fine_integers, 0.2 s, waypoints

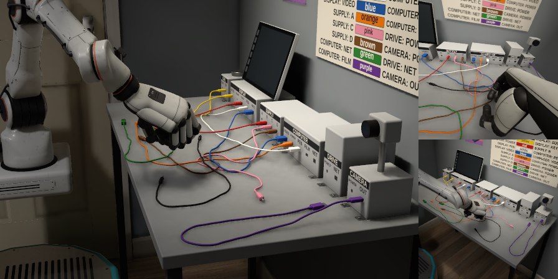R 430 -460 871, 15 39 -91, 93 -37 -1, 6, tips 25 47 155, 25 87 156, 9 62 105, -14 57 94, -30 55 85. Base. Camera 189 -1816 1327, 23 92 -31, 97 -24 -1
43033,-46043,87120,-23586,-15961,-5166,608,2469,4693,15508,2510,8681,15645,894,6179,10514,-1411,5700,9357,-2993,5516,8457,0,0,0

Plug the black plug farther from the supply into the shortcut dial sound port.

40358,-50984,86020,-23548,-16007,-5130,563,2461,4701,15508,2506,8633,15624,880,6184,10472,-1425,5704,9326,-2995,5539,8394,0,-19,-1
